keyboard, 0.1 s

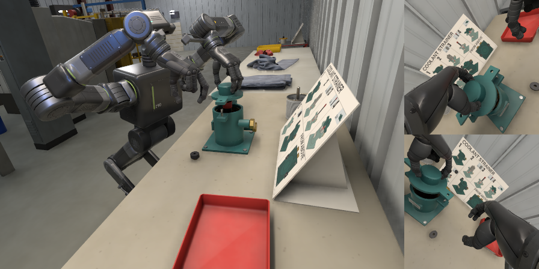R -57 197 661, 0 100 0, 98 0 -18, 48, tips 15 15 124, 23 78 126, 6 78 126, -10 40 66, -21 40 59. L 63 219 820, 0 100 0, -72 0 70, 49, tips 15 -15 124, 24 -79 125, 6 -79 125, -10 -40 59, -22 -40 53. Base. Camera 436, -4 43 90, 99 10 0

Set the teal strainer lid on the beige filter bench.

L> r1 x14
